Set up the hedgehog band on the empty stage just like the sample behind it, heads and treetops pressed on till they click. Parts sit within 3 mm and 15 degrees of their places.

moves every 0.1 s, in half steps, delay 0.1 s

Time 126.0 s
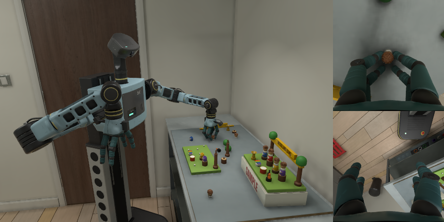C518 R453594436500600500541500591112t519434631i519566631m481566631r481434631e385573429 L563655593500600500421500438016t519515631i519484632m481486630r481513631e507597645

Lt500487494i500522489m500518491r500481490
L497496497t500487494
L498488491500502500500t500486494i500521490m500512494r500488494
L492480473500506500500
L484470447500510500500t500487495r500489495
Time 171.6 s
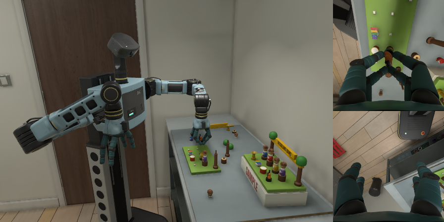C518 R453595436500600500541500591112t519434631i519566631m481566631r481434631e385573429 L535629519500600501600500498017t519516631i519484631m481493628r481505628e537573595

L438530405497592500500
L455556433497566500500
L471572459497542500500
L485578481497522500500
L495572494
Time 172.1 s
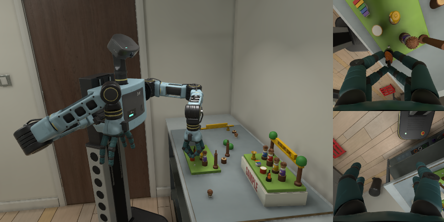C518 R453595436500600500541500591112t519434631i519566631m481566631r481434631e385574429 L526640504500600501587501451017t519517631i519484631m481493628r481505628e534579579

L499556501
L501538504
L501520504
hold
L500502503
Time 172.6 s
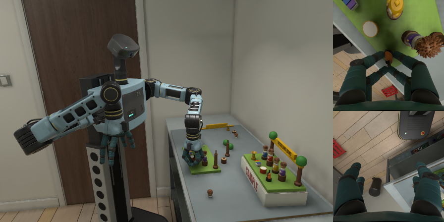C518 R453595436500600500541500591112t519434631i519566631m481566631r481434631e385574429 L526648504500600500587500450017t519517631i519484631m481493628r481505628e534583579

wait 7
L500498503
hold
hold
L498500504
L498504504
L497508506
L498510504
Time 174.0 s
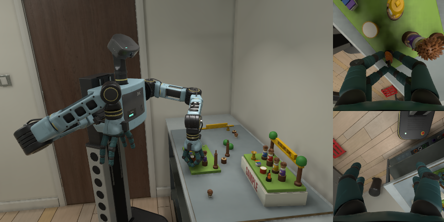C518 R453595436500600500541500591112t519434631i519566631m481566631r481434631e385574429 L526649504500600500587500451017t519517631i519484631m481493628r481505628e534583580

L498510504
L500510503
L500510503
L500510503
L498508504
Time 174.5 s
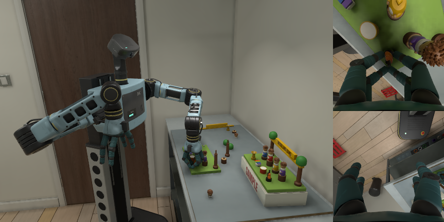C518 R453595436500600500541500591112t519434631i519566631m481566631r481434631e385574429 L526651504500600500587500450017t519517631i519484631m481493628r481505628e533584580

hold
hold
L500500503
hold
hold
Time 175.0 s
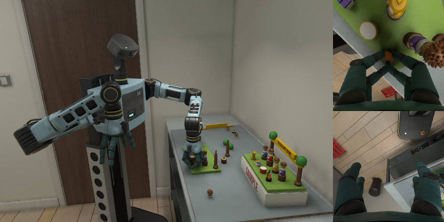C518 R453595436500600500541500591112t519434631i519566631m481566631r481434631e385574429 L526651504500600500587500450017t519517631i519484631m481493628r481505628e533584580

hold
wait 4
Lt500494498i500510497m500504499r500496499
L499502501t500498499i500503499m500501499r500500499
L497504503t500501500i500499500m500498500r500502500
Lt500504500i500497500m500496500r500504500
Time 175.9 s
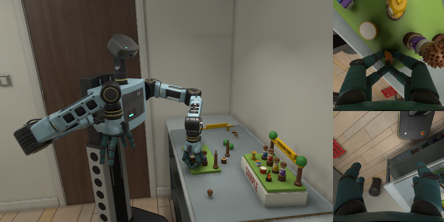C518 R453595436500600500541500591112t519434631i519566631m481566631r481434631e385574429 L526651504500600500587500451018t519517631i519484631m481492628r481507628e533584579

Lt500506500i500494500m500493500r500506500
Lt500509500i500490500m500488502r500513502
Lt500509500i500489500m500489502r500513502
Lt500509501i500490501m500491502r500510502
Li500492501r500506501
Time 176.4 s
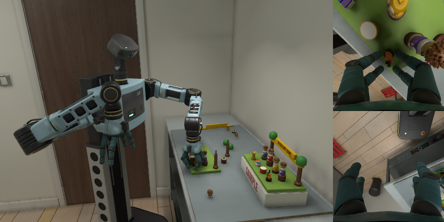C518 R453595436500600500541500591112t519434631i519566631m481566631r481434631e385574429 L525652504500600500587500451034t519525630i519476630m481479630r481520630e533584579

Lt500505501m500497501r500504501
Lt500500501i500501500m500501500r500500501
Lt500495500i500508499m500507499r500494499
Lt500492498i500514497m500512497r500489497
Lt500491498i500514497m500511497r500489497
Lt500499500i500496501m500493501r500507501
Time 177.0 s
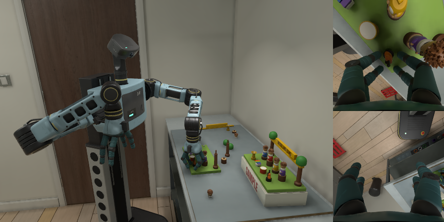C518 R453595436500600500541500591112t519434631i519566631m481566631r481434631e385574429 L526652504500600500587500451024t519523630i519482629m481485629r481515629e533584579

L498486504i500492502
L500462503t500505502i500491502
L500446503t500503501i500496501
L499446501
L499460501t500499500
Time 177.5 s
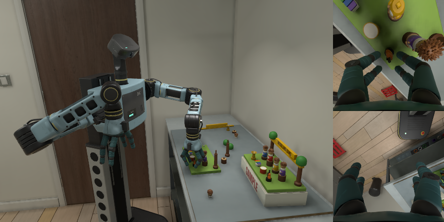C518 R453595436500600500541500591112t519434631i519566631m481566631r481434631e385574429 L526646504500600500587500451033t519525631i519476631m481477631r481523631e534581580

L499478501t500499500
Li500501500
hold
hold
L500488503t500504500i500496500m500496500r500504500
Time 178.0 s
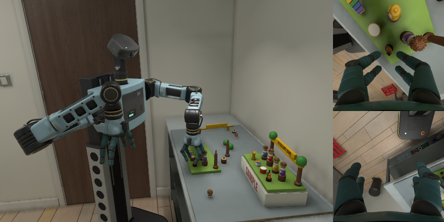C518 R453595436500600500541500591112t519434631i519566631m481566631r481434631e385574429 L526642504500600500587500451032t519524631i519476631m481476631r481524631e534580580

L500476503
L504452504500492500500
L511434503500482500500
L528422507500458500500
L545424508500432500500e504462507
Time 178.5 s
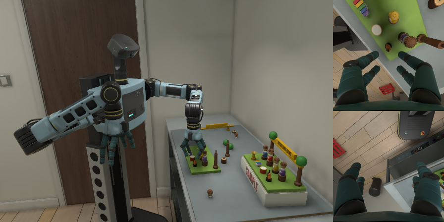C518 R453595436500600500541500591112t519434631i519566631m481566631r481434631e385574429 L528632504500600500592500460040t519528631i519472631m481473631r481527631e535576581

L562438515500408500500
L573454518500390500500
L580468523500380500500
L582478528500376500500
L581488530500376500500e504494513
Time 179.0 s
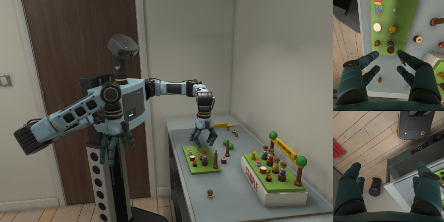C518 R453595436500600500541500591112t519434631i519566631m481566631r481434631e385574429 L543622508500600500592500538040t519528631i519472631m481472631r481528631e536572584

L579498534500376500500e504494513
L576516537500376500500e502502517
L573530539501376499500e502510514
L570548542501376499500e501522516
L567560542501376499500e499524517
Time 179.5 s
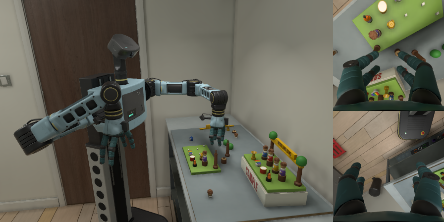C518 R453595436500600500541500591112t519434631i519566631m481566631r481434631e385574429 L560626515499600500524500597040t519528631i519472631m481472631r481528631e536573588

L560570540499382499500
L552574537499392499500
L538576530499414499500
L526578523500438497500
L515578514500464497500
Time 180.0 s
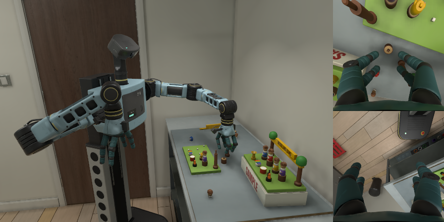C518 R453595436500600500541500591112t519434631i519566631m481566631r481434631e385574429 L571642522499600500452499588040t519528631i519472631m481472631r481528631e536580589

L505572506
L500556503
L497538503
L499520501
hold
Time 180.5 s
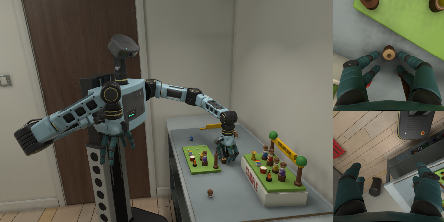C518 R453595436500600500541500591112t519434631i519566631m481566631r481434631e385574429 L572653522500600500445500584040t519528631i519472631m481472631r481528631e535585588

hold
hold
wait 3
Lt500488500i500512500m500511500r500489500
L497498503
Lt500495500i500508500m500508500r500492500
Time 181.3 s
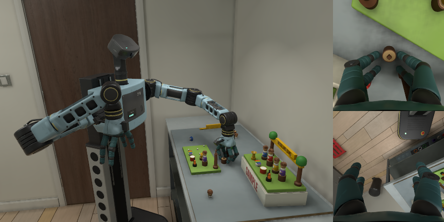C518 R453595436500600500541500591112t519434631i519566631m481566631r481434631e385574429 L572654522500600500446500584025t519520632i519479631m481479631r481521631e535586588

Lt500496498i500507497m500506498r500494498
Lt500490496i500516494m500512495r500488495
Lt500484493i500523490m500519491r500481491
L500494503t500485494i500522491m500515493r500485493
L500486503t500484494i500524490m500510496r500490496
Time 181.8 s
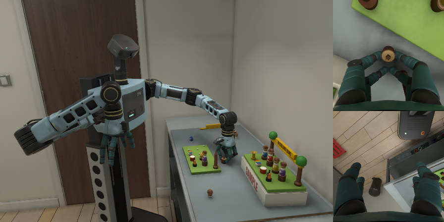C518 R453595436500600500541500591112t519434631i519566631m481566631r481434631e385574429 L572654522500600500446500584022t519518630i519480631m481494626r481506626e535585588

L493472507500498500500t500485495
L481460512500496500500
L460456528500490500500e506478546
L434462543500484500500e503480570
L408472559499476501500e500482586
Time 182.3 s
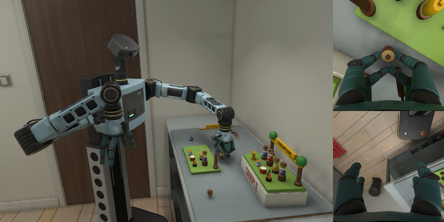C518 R453595436500600500541500591112t519434631i519566631m481566631r481434631e385574429 L568647525501600500443500582022t519518630i519480631m481494626r481506626e536583593

L389484571500472503500e492492593
L387494569500472503500
L398506563501474504500
L422512548501480504500
L450514531503486503500
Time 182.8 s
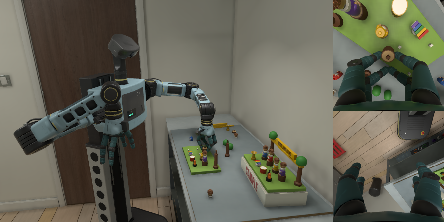C518 R453595436500600500541500591112t519434631i519566631m481566631r481434631e385574429 L545645539501600499427501569022t519518630i519480631m481494626r481506626e533582614

L475512517
L488508508
hold
hold
hold
hold
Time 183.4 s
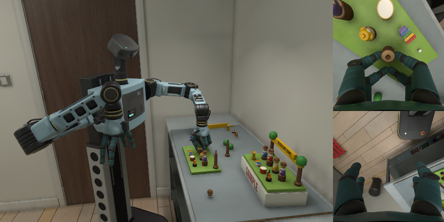C518 R453595436500600500541500591112t519434631i519566631m481566631r481434631e385574429 L541647541500600501425500566022t519518630i519480631m481494626r481506626e533582616

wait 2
L499502501500502500500
L500504503500506500500
L500506503
L500508503499504499500
L499510501
L499512501
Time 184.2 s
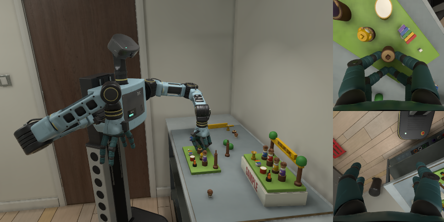C518 R453595436500600500541500591112t519434631i519566631m481566631r481434631e385574429 L542648541500600500427500568022t519518630i519480631m481494626r481506626e532583616

L499510501
L499510501
L499508501
hold
hold
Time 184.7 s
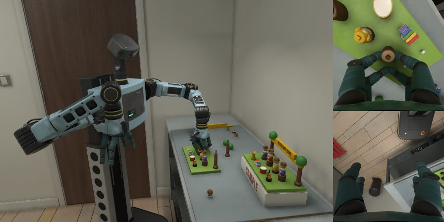C518 R453595436500600500541500591112t519434631i519566631m481566631r481434631e385574429 L541650541500600500427500569022t519518630i519480631m481494626r481506626e532584616

L499500501
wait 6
Lm500507496r500493496
Lt500486495i500523490
Lt500493498i500512496m500502498r500498498
L500502503t500501500i500499500m500498500r500502500
Lt500502500i500498500m500496500r500504500
Lt500504500i500496500m500495501r500505501
L499502501t500507500i500493500m500487503r500513503
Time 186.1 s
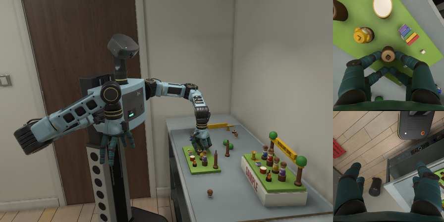C518 R453595436500600500541500591112t519434631i519566631m481566631r481434631e385574429 L542650541500600500427500569028t519521631i519477631m481491626r481509626e532584616

Lt500507500m500486504r500514504
L499500501t500503500i500498500m500487503r500513503
Lm500492502r500508502
hold
L499496501
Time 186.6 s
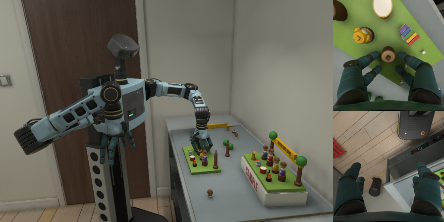C518 R453595436500600500541500591112t519434631i519566631m481566631r481434631e385574429 L541651541500600500427500569037t519526631i519473631m481475630r481525630e532584616

L499490501
L499480501m500499500r500501500
L503464506500498500500
L505446512500492500500
L517442533500476500500
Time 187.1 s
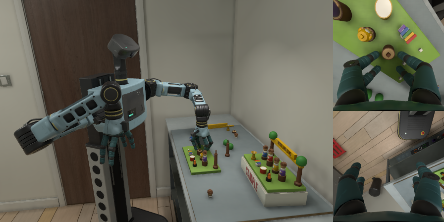C518 R453595436500600500541500591112t519434631i519566631m481566631r481434631e385574429 L542645541500600500426500568037t519526631i519473631m481474631r481526631e532582617

L529448560500458500500
L545464592499436501500
L559480616499416501500
L568492632501402501500
L572496637501396501500
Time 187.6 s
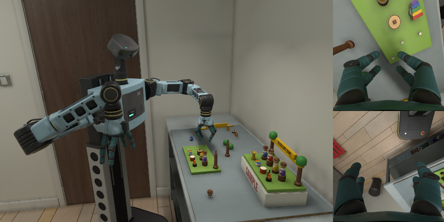C518 R453595436500600500541500591112t519434631i519566631m481566631r481434631e385574429 L552638560500600499403500525037t519526631i519473631m481474631r481526631e526578632

L572498637503394500500e451480568
L572500634501394499500
L572500631501394499500
L573500628501394499500
L576498626501394499500
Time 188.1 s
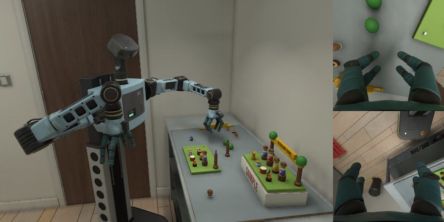C518 R453595436500600500541500591112t519434631i519566631m481566631r481434631e385574429 L567638586500600499411499454037t519526631i519473631m481474631r481526631e518575643

L576498623501394499500
L579498620501394499500
L580500619501394499500
L579508612501400499500
L571518600501410499500
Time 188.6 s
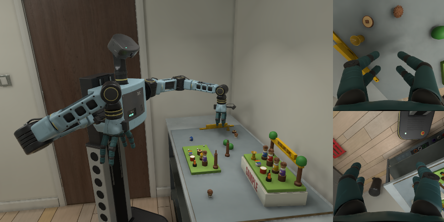C518 R453594436500600500541500591112t519434631i519566631m481566631r481434631e385574429 L586638615499600499478499402037t519526631i519473631m481474631r481526631e516576645

L558534577501430499500
L538554552503452497500
L523566528503474497500e518516475
L508572512
L501562501
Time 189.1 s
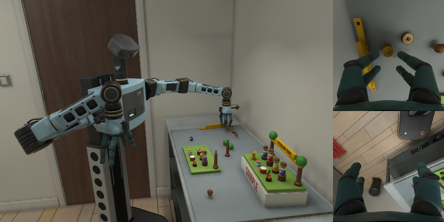C518 R453594436500600500541500591112t519434631i519566631m481566631r481434631e385574429 L595647626499600499513499401037t519526631i519473631m481474631r481526631e520578640

L499548499
L499528499
L499514499
hold
hold
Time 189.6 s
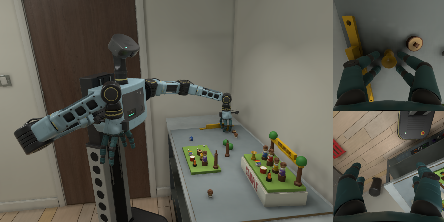C518 R453594436500600500541500591112t519434631i519566631m481566631r481434631e385574429 L595655626500600500514500401037t519526631i519473631m481474631r481526631e522581638

hold
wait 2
Lt500494500i500507500m500506500r500494500
Lt500489500i500512500m500511500r500489500
L497500500t500489500m500511500r500489500
Lt500496500i500513499m500509500r500491500
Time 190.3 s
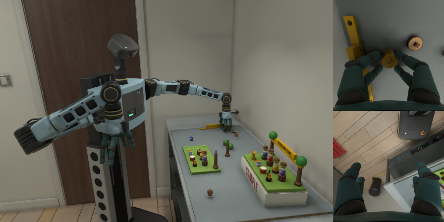C518 R453594436500600500541500591112t519434631i519566631m481566631r481434631e385574429 L595655627500600500514500401027t519519631i519475632m481481631r481519631e521581638

Lt500496500i500507499m500504500r500496500
Lt500499500i500503499m500499500r500501500
Lt500494498i500511496m500507497r500493497
Lt500489495i500520492m500516493r500485493
L497500497t500486493i500525489m500520490r500480490
L490494492500502500500t500487494i500523490m500514493r500486493
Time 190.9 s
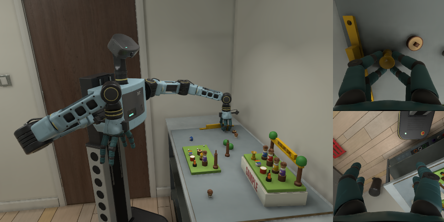C518 R453594436500600500541500591112t519434631i519566631m481566631r481434631e385574429 L595655626500600500514500401016t519513630i519481631m481494627r481506627e521581638

L482488483500506500500t500489495i500522491m500510495r500490495
L461480465500512500500t500494498i500515495m500503499r500496499
L439476442499520501500t500496499i500511496m500500501r500499500
L415478420499528501500t500494499i500512497m500502500r500498500
L398482401499534501500t500492497i500514495m500505498r500495498
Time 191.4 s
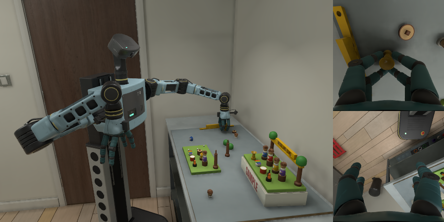C518 R453594436500600500541500591112t519434631i519566631m481566631r481434631e385574429 L589653621500600500507500400016t519514630i519482631m481494628r481507628e518579642

L387486392499536501500t500490496i500516494m500507496r500493496
L383486388499538501500t500489495i500519493m500509495r500491495
L383486388499538501500t500488495i500521492m500511495r500489495
L383488388500538503500t500487494i500523490m500512493r500488493
L383488388500538503500r500488494
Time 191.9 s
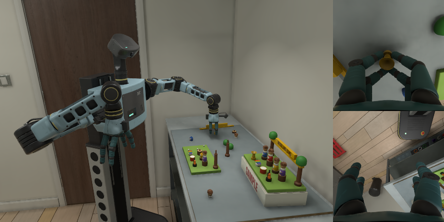C518 R453594436500600500541500591112t519434631i519566631m481566631r481434631e385574429 L564649596501600501478501402015t519513630i519482631m481494628r481506628e511577649

L384488386498540504500e524506479
L386488388497540503500t500487495m500512494e531506472
L386488388499540501500
L386488388499538501500
L388490391500538503500
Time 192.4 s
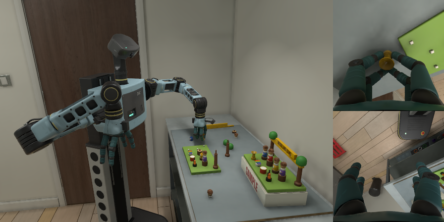C518 R453595436500600500541500591112t519434631i519566631m481566631r481434631e385574428 L542647574501600500453501412015t519513630i519482631m481495628r481506627e516578645

L403496404500532503500
L421504421499528501500
L445510448499518501500
L468512470499512501500
Lt500491497i500516494m500506497r500494497
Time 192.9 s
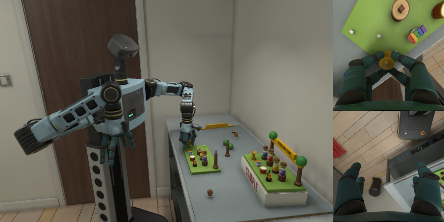C518 R453595436500600500541500591112t519434631i519566631m481566631r481434631e385574429 L521647554500600501434501425015t519513630i519482631m481495628r481506627e526584629

L494504497t500495499i500510497m500501500r500499500
hold
Lt500494498
L499498501
hold
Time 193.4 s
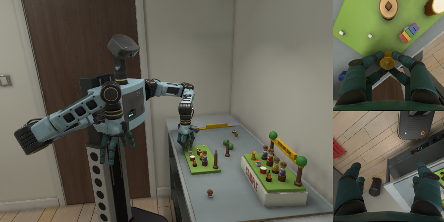C518 R453595436500600500541500591112t519434631i519566631m481566631r481434631e385574429 L520648553500600500433500426016t519514631i519482631m481493628r481507628e527585629

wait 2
L499500501
L500502500
L500504497
L502504496
L500504497
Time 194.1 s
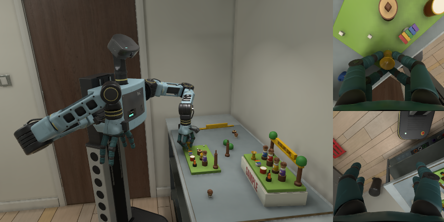C518 R453595436500600500541500591112t519434631i519566631m481566631r481434631e385574429 L521649553500600500433500426016t519514631i519482631m481493628r481507628e527585628

L499506499
L499510499
L499510501
L499512501e501498499
L499500501t500492497i500513496m500504498r500496498
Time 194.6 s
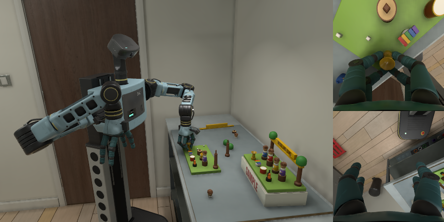C518 R453595436500600500541500591112t519434631i519566631m481566631r481434631e385574429 L521650552500600500433500426016t519514630i519482631m481493628r481507628e527586628

Li500514495m500505498r500495498
hold
hold
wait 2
Lt500494498i500511496m500502499r500498499
L500502503500508500500m500501499r500499499
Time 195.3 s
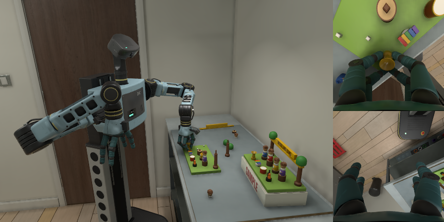C518 R453595436500600500541500591112t519434631i519566631m481566631r481434631e385574429 L521650552500600500433500426016t519514630i519482631m481494628r481506628e527585627

L501504504500518500500
L501506504500526500500
L503504506500530500500t500493497i500513495m500504498r500496498
L503504506500530500500t500491496i500515494m500506497r500494497
L503502506500530500500t500490496i500517494m500508496r500492496
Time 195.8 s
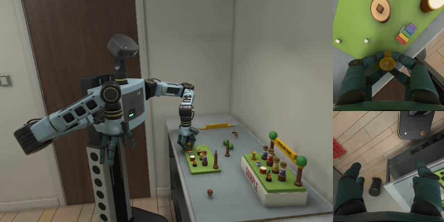C518 R453595436500600500541500591112t519434631i519566631m481566631r481434631e385574429 L521650552500600500424500435016t519514630i519482631m481493628r481507628e527585628

L503502506500530500500t500488495i500519492m500510495r500490495
L501500504500530500500t500490496i500517494m500507497r500493497
L501500504500530500500t500488496i500519493m500509496r500491496
L501502504500530500500t500489496i500518493
L501502504500532500500t500493498i500512496m500502499r500498499
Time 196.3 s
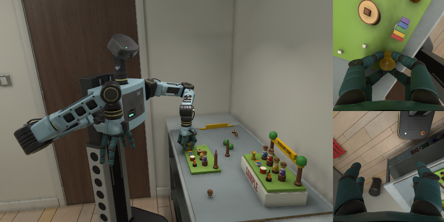C518 R453595436500600500541500591112t519434631i519566631m481566631r481434631e385574429 L522651553500600500410500456015t519513630i519482631m481494628r481506627e527585628

L503504503500532500500t500495498i500510497m500501500r500499500
L503504503500530500500t500494498
L503504503500530500500
L503502503500530500500t500493497i500513496m500504498r500496498
L504502504500530500500t500491497i500515495m500506497r500494497
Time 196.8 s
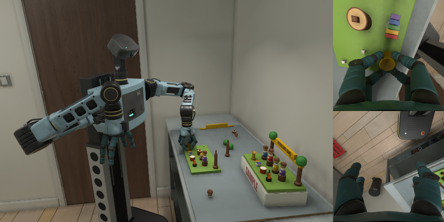C518 R453595436500600500541500591112t519434631i519566631m481566631r481434631e385574429 L523651553500600500402500478016t519514630i519482631m481493628r481507628e527584629

L503502506500530500500t499490496i500517493m500508496r500492496
L503502506500530500500t499489495i500519492m500510495r500490495
L503502506500530500500t499487495i500521491m500512494r500488494
L503504506500530500500t499487495i500522491r500488494
L498500504500496500500
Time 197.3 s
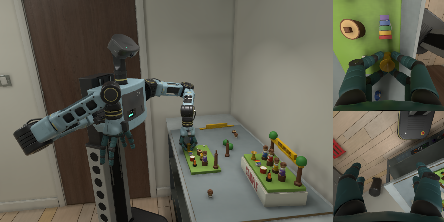C518 R453595436500600500541500591112t519434631i519566631m481566631r481434631e385574429 L523651553500600500400500499014t519513630i519483631m481494628r481506628e527584629

hold
hold
hold
hold
L500500503500500500500
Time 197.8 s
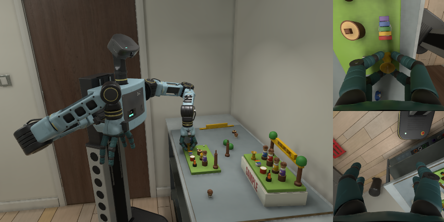C518 R453595436500600500541500591112t519434631i519566631m481566631r481434631e385574429 L523651553500600500400500497012t519512630i519484631m481494628r481506627e527584629

hold
hold
hold
L500500503
hold
